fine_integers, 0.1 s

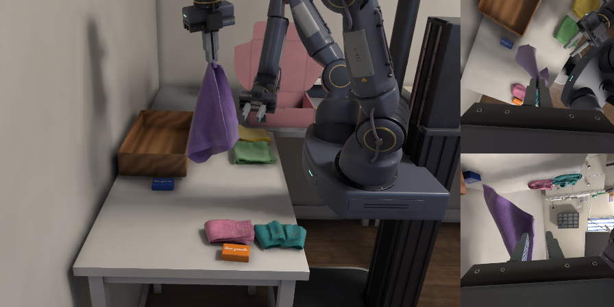R 347 -41 950, 27 95 -17, -96 27 1, 31. L 461 84 1148, -9 -15 -99, -91 -40 14, 4. Base. Camera 440 1113 1371, -3 -91 -42, -100 2 3
34678,-4102,95015,-11099,14727,9374,3118,46065,8398,114847,24962,-16105,101,398,0,0,0

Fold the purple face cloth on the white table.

34689,-4102,95012,-11099,14727,9375,3118,46045,8414,114834,24958,-16111,104,590,1,0,-1
